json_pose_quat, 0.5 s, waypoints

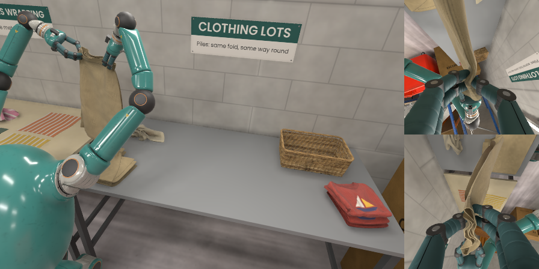R 490 -145 536, 26 58 -77, -95 3 -31, 0, tips 0 -9 147, 12 8 147, -12 7 148. L 503 2 564, 13 -83 -54, 92 -10 38, 0, tips 0 5 145, 12 -11 147, -12 -11 146. Base. Camera -439 -762 828, 84 17 -52, 22 -97 4
{"right": {"position": [0.490, -0.145, 0.536], "rotation": [0.322, -0.689, 0.640, 0.107], "gripper": 0.000, "thumb": [0.000, -0.009, 0.147], "index": [0.012, 0.008, 0.147], "middle": [-0.012, 0.007, 0.148]}, "left": {"position": [0.503, 0.002, 0.564], "rotation": [0.428, 0.710, 0.516, -0.217], "gripper": 0.000, "thumb": [0.000, 0.005, 0.145], "index": [0.012, -0.011, 0.147], "middle": [-0.012, -0.011, 0.146]}, "base": [0.000, 0.000, 0.000]}

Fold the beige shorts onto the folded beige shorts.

{"right": {"position": [0.507, -0.146, 0.540], "rotation": [0.324, -0.662, 0.676, 0.011], "thumb": [0.000, 0.021, 0.128], "index": [0.012, -0.015, 0.135], "middle": [-0.012, -0.015, 0.135]}, "left": {"position": [0.528, 0.003, 0.542], "rotation": [0.428, 0.712, 0.504, -0.234], "thumb": [0.000, -0.019, 0.130], "index": [0.012, 0.012, 0.136], "middle": [-0.012, 0.008, 0.137]}}
